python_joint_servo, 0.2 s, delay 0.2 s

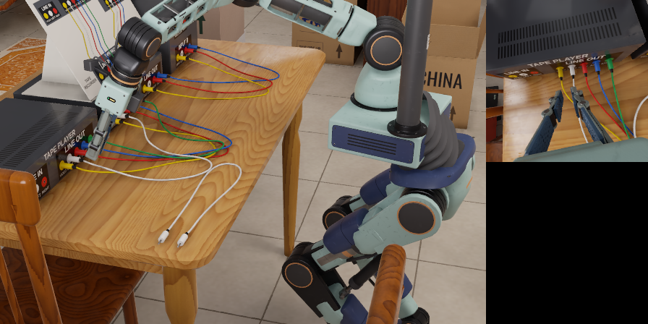R joints -21 64 69 72 -83 72 74, 490 532 842, 40 14 -90, 31 -95 0, 21. Torso joints 213. Base. Camera -494 1634 1571, 43 -77 -47, -88 -48 -1
arm.servo_j([-0.371, 1.111, 1.208, 1.265, -1.444, 1.249, 1.289])
arm.gripper.move(0.021)
torso.move(0.213)
base.move(0.000, 0.000, 0.000)

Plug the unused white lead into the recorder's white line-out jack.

arm.servo_j([-0.312, 1.091, 1.332, 1.503, -1.434, 1.122, 0.995])
torso.move(0.212)
